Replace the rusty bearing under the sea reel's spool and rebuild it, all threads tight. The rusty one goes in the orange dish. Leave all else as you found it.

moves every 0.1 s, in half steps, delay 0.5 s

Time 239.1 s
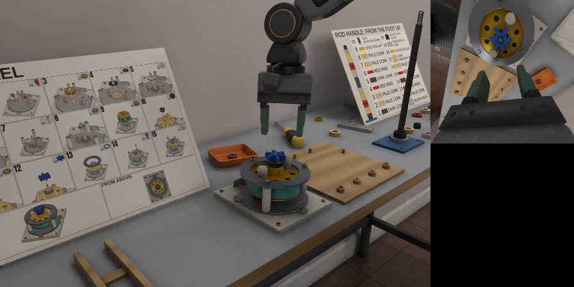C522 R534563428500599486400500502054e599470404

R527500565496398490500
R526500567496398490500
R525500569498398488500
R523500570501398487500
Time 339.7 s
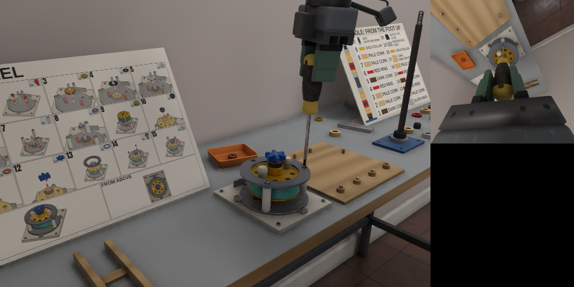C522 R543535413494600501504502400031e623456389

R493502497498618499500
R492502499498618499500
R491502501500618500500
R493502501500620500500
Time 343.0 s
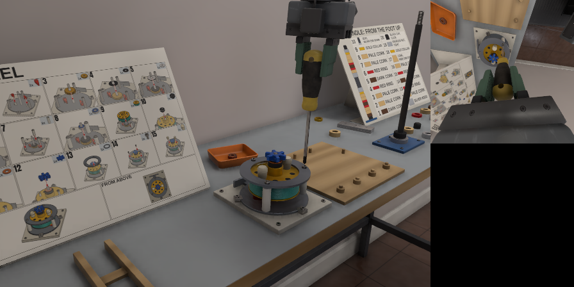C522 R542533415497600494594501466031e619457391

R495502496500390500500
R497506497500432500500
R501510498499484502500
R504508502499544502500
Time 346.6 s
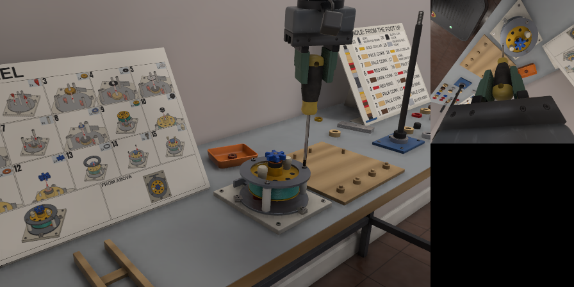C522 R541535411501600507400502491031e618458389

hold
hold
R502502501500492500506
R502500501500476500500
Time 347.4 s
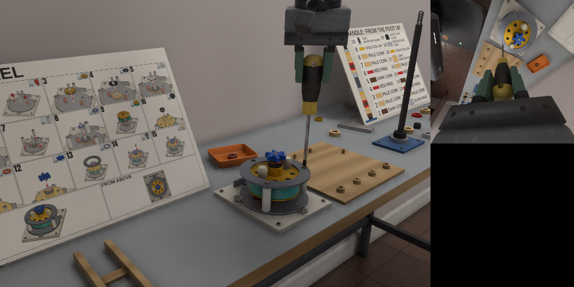C522 R541535411502600506402501521031e617458389

R505492567486418496500
R509512588487408495500
R511522600486402492500
R512524600487400490500
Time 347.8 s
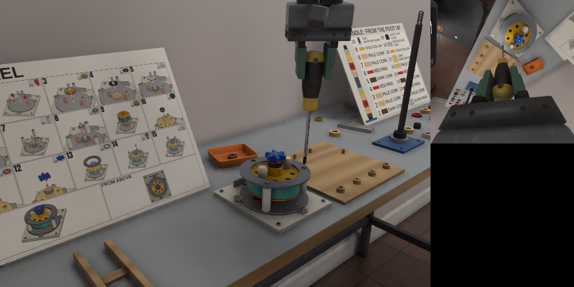C522 R541532412501600504400501500032e619457389

R512524600490400487500
R513524603495400487500
R513522603498400484500
R513522605501402483500
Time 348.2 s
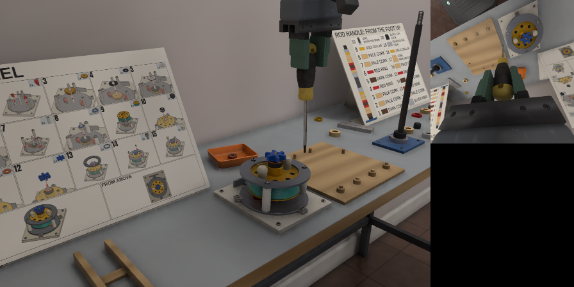C522 R543532427504600496416501445032e616459394

R510522606503402482500
R510522606505400483500
R507522607509400484500
R507522609512400488500
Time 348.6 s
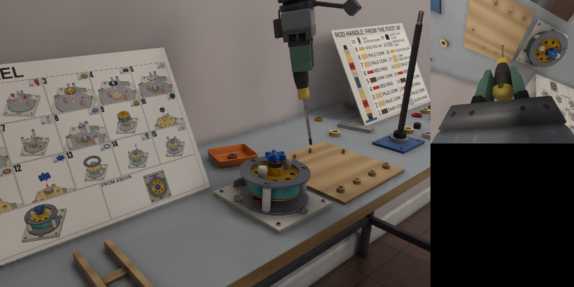C522 R546537449517598496476500403032e607466405

R505520608515400489500
R504520606516400492500
R501522602518400494500
R498526594519404497500
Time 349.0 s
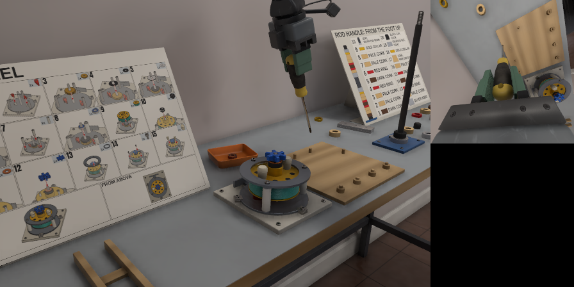C522 R549543476526595518556500417032e600475416

R497534559515428500500
R498542521510454502500
R500542485500478500500
R504538460490492498500
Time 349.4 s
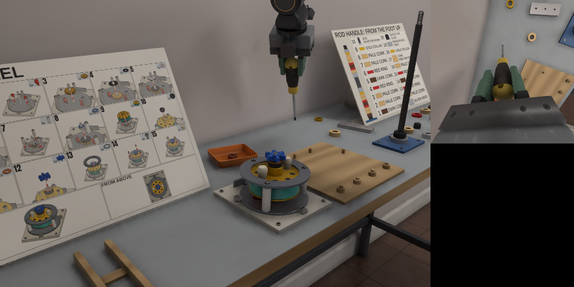C522 R550548499509590542598500478032e602476422

R505538450486498498500
R507544453484500498500
R507548457482500497500
R507552462483500495500
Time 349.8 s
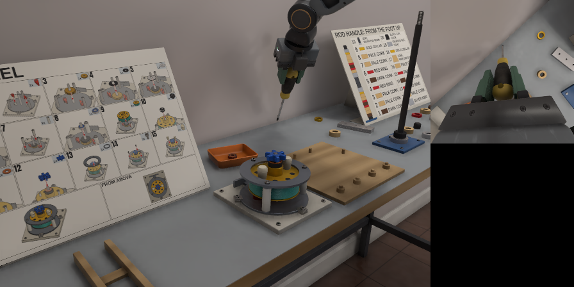C522 R550557505492588548599500516032e605477425

R508554466484500496500
R506556470484502498500
R504558474484500498500
R502560479484500498500
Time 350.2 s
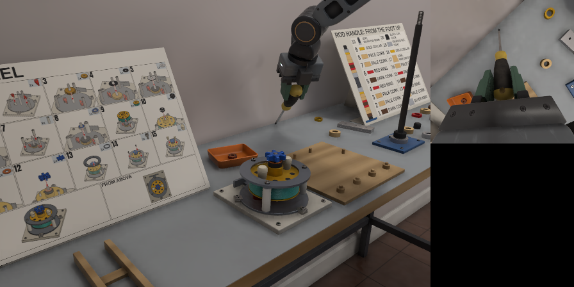C522 R551565496493592539599500517032e604476423

R502560484484500498500
R503556488486500498500
R502536494490500498500
hold
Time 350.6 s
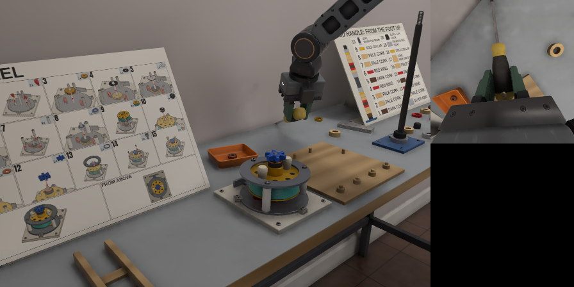C522 R553578489496596527599500517032e601480426

hold
hold
R500500500500500500521
hold
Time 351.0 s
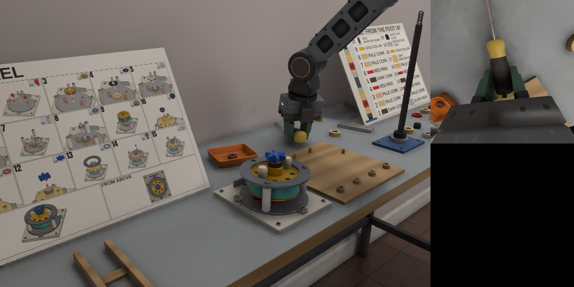C522 R553589486497598518599500517032e599485429

hold
hold
hold
hold
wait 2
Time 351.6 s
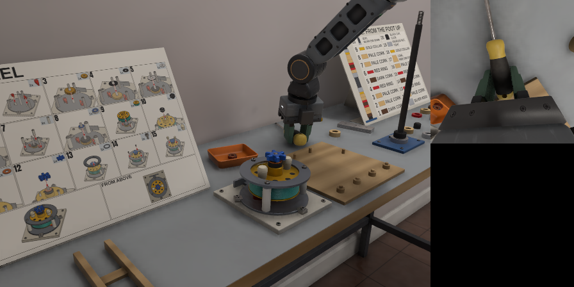C522 R553590486497598517599500517036e598486430

hold
R500474500
R502448496497502501540
R510426487487516499540
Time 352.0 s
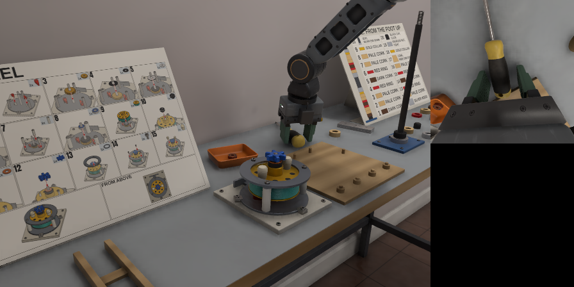C522 R553590486497598517599500517053e598486430

R519416475473532497540
R528406460463542500540
R532406448460546503537
R531422450459548505500
R526444459463544506500
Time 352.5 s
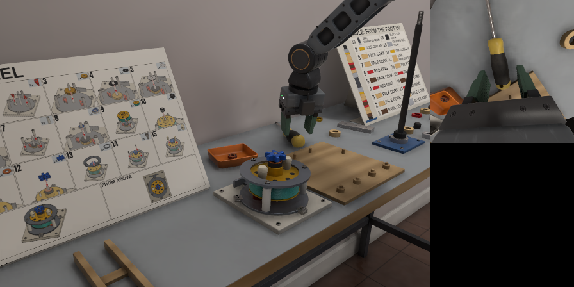C522 R553582485497599515599500515053e600483428

R514462476474528504500
R505472489488512504500
R499484497
hold
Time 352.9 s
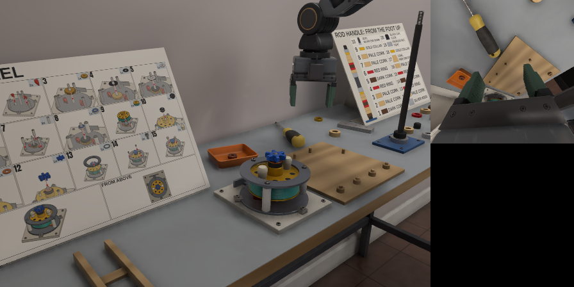C522 R560561475496599487598501478084e609473423

hold
hold
hold
hold
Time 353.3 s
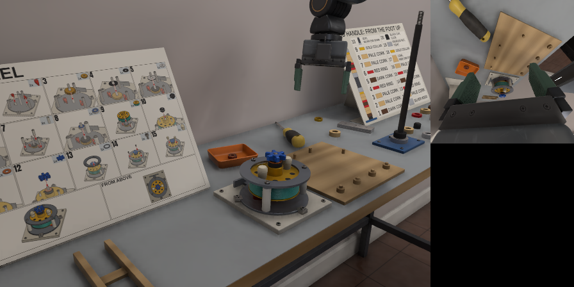C522 R562554472490597476594501465094e613471422

hold
hold
hold
hold
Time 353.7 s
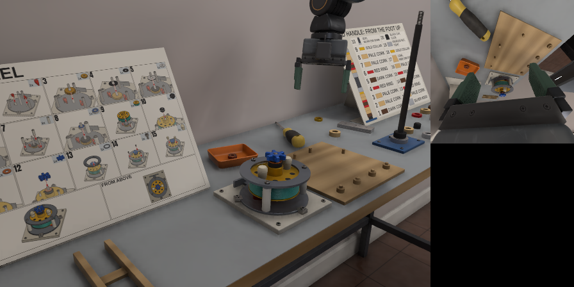C522 R562554472491597476594500465094e612471422

hold
hold
hold
hold
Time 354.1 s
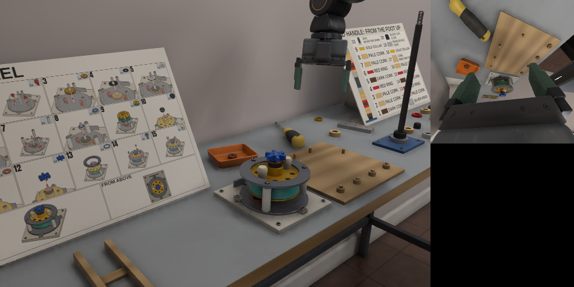C522 R562554472491597476594500465094e612471422

done
